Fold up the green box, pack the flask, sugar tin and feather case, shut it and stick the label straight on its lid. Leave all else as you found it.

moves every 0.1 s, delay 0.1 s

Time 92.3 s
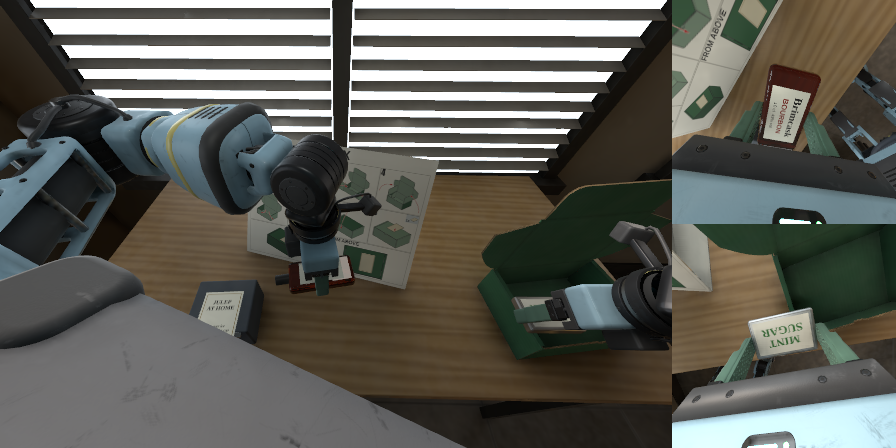C548 R584599286500597526600500499084e633527214 L493598306500600500516500401058e419544325 E522548

R501500500500501500500
hold
hold
B500498500
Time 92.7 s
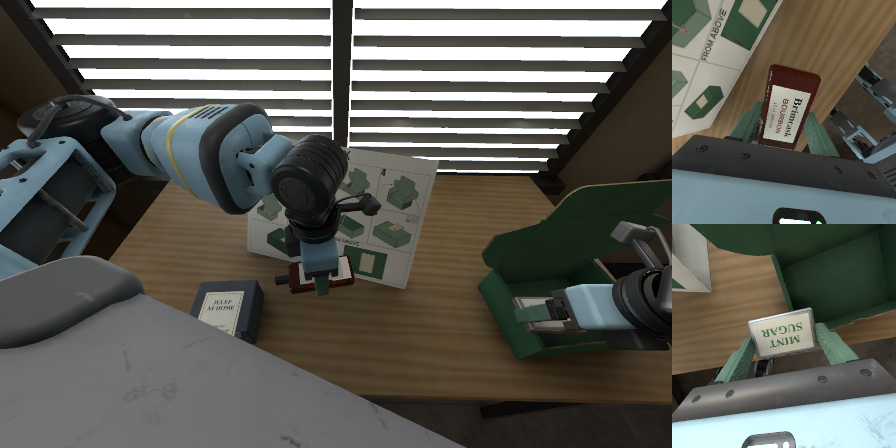C548 R585599286500597526600500498084e633527214 L493598306500600500516500401058e418544325 E522548

B500495499
B499490498
B499486497
B499481497
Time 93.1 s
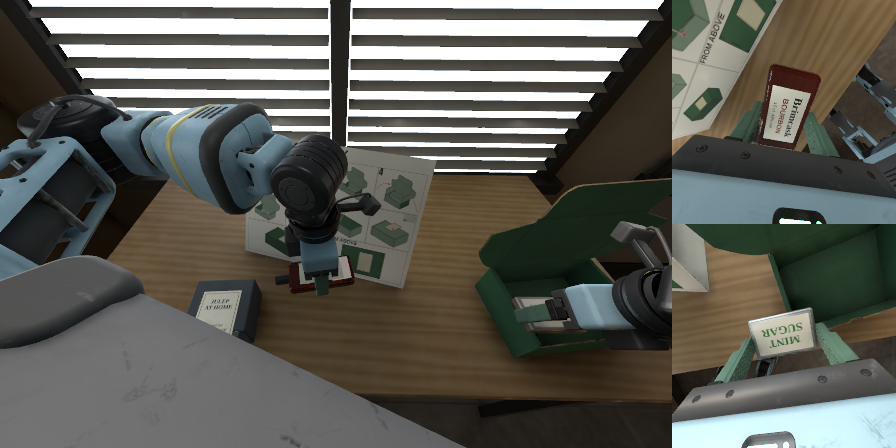C548 R585599285501597526600500498084e634527213 L493598306500600500516500401058e420544325 E522548

B499477496
B498474496
B498471495
B498468495
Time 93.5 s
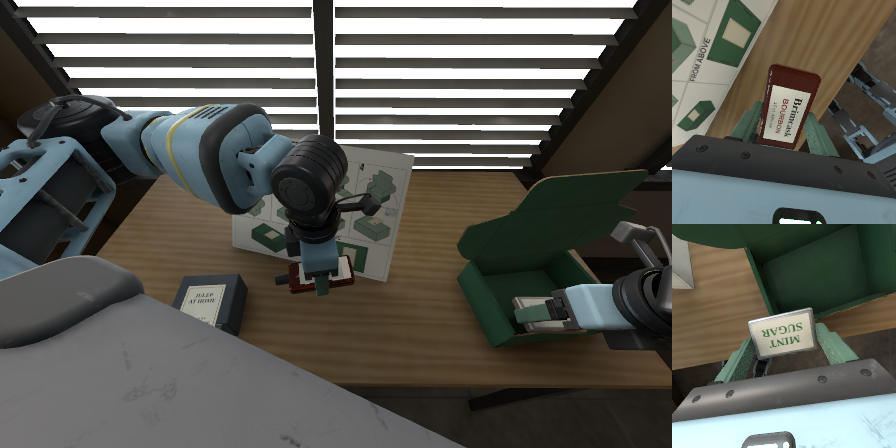C548 R585599285501597526600500498084e633527214 L493598306500600500516500401058e419544325 E522548

B498466494
B497464494
B497463494
B498463494
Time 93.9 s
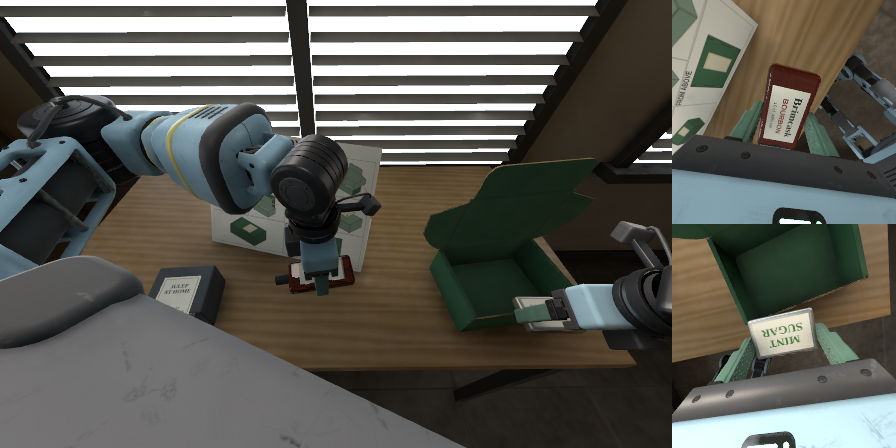C548 R585599285500597526600500498084e635527212 L493598306500600500516500401058e421544324 E522548

B498464493
B498465493
B497466494
B498467495
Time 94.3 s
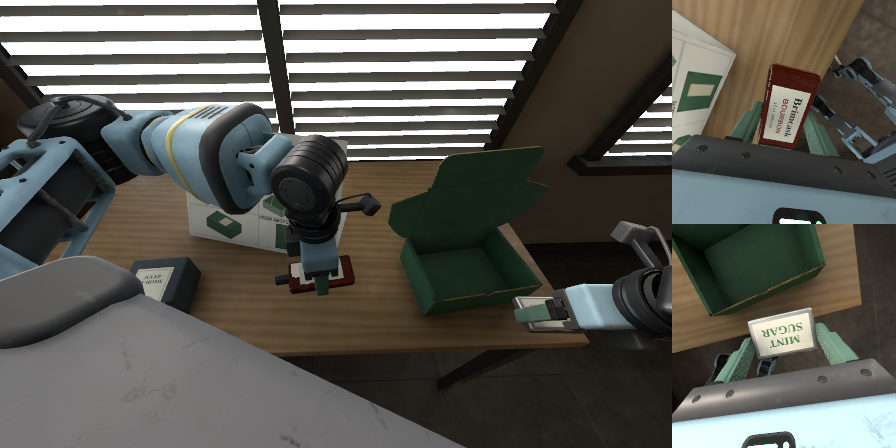C548 R585599286500597526600500498084e635527213 L493598306500600500516500401058e420544324 E522548

B498470495
B498474495
B498477496
R498499500 B499481497
